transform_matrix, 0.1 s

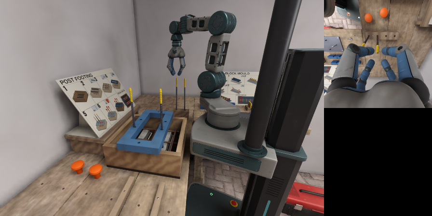R 398 -231 325, 0 0 -100, 88 -48 0, 35, tips 0 -27 157, 27 0 157, 0 27 157, -27 0 158. Base. Camera 3 673 470, 46 -81 -37, -87 -48 -3
matrix: 0.482 0.876 0.000 0.398 0.876 -0.482 0.002 -0.231 0.002 -0.001 -1.000 0.325; gripper: 0.035; thumb: 0.000 -0.027 0.157; index: 0.027 0.000 0.157; middle: 0.000 0.027 0.157; ring: -0.027 0.000 0.158
base: 0.000 0.000 0.000

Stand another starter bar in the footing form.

matrix: 0.482 0.876 0.002 0.398 0.876 -0.482 -0.003 -0.233 -0.002 0.003 -1.000 0.319
